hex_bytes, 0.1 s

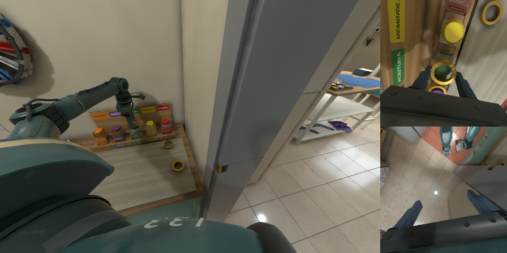R 354 101 86, 0 100 0, -88 0 48, 110. L -321 436 558, -1 100 -1, 24 -1 -97, 58. Base. Head 29 40. Camera 1392, 0 65 76, 100 0 0

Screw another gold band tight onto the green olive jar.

8008008008008008000008008008008008008008F6800800800800800
